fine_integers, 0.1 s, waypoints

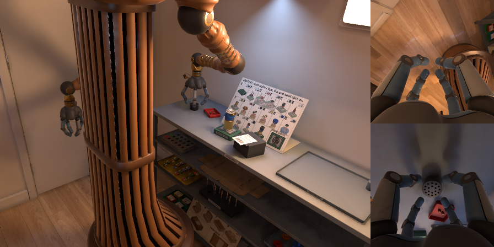R 576 244 850, 0 0 -100, 71 -71 0, 78, tips 0 -49 179, 48 0 179, 0 49 179, -48 0 179. L -115 559 702, 0 0 -100, 99 17 0, 30, tips 0 25 179, 24 0 179, 0 -25 179, -25 0 179. Base. Camera -652 -1023 1589, 60 66 -45, 76 -65 5
57636,24377,84973,29024,12021,-37,7840,0,-4903,17916,4846,-4,17876,8,4897,17858,-4844,3,17894,-11474,55907,70153,-20201,-24044,15,3020,0,2498,17860,2446,0,17887,0,-2482,17904,-2478,0,17902,0,0,0

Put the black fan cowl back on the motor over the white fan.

57636,24382,83721,29020,12054,11,7854,0,-4913,17915,4881,-4,17911,9,4887,17894,-4853,4,17888,-11475,55911,70132,-20202,-24048,13,2948,0,2454,17936,2452,0,17923,0,-2446,17924,-2441,-1,17921,52,60,-3
